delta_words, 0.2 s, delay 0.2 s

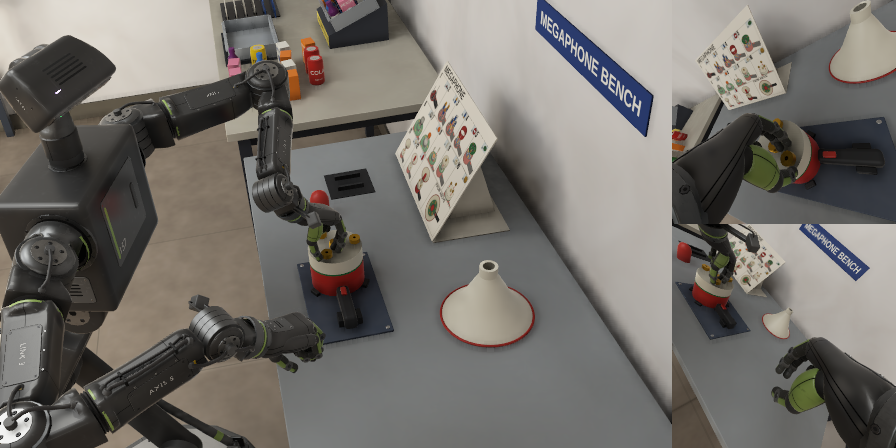R -141 961 929, 16 98 14, 77 -21 61, 19, tips 15 30 124, 24 64 125, 6 64 125, -10 40 66, -21 39 59. L -106 1038 1318, 0 100 -1, -76 -1 -64, 31, tips 15 -24 124, 24 -70 126, 7 -70 125, -10 -40 66, -21 -39 60. Base. Camera 1163, -5 59 80, 100 8 0

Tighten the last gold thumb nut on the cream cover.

R away 1 tipaway 0 open 1t500500500m500500500r500500500l501500499 L left 1 down 1 away 1 tipaway 1 ccw 9 close 1t500501500i501500500m500500500r500500499l500500499 B500500500
